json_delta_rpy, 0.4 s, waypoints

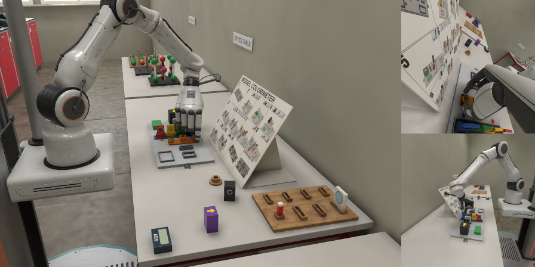R 508 213 43, -1 0 -100, -26 -96 0, 12, tips 13 45 176, 30 93 178, 9 63 98, -14 59 88, -31 58 80. Base. Camera 245 -1022 592, 21 89 -40, 97 -23 -1

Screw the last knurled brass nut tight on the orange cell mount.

{"arm": {"position": {"x": -0.3, "y": 0.0, "z": -0.1}, "grip": 0.00, "thumb": {"thumb_x": -5.4, "thumb_y": 14.7, "thumb_z": -0.8}, "index": {"index_x": 6.6, "index_y": -15.5, "index_z": -1.9}, "middle": {"middle_x": 0.0, "middle_y": -0.1, "middle_z": 0.0}, "ring": {"ring_x": -0.2, "ring_y": -0.1, "ring_z": -0.7}, "little": {"little_x": 0.4, "little_y": 0.0, "little_z": 0.1}}, "base": {"forward": 0.0, "left": -0.1, "turn_left": 0.0}}
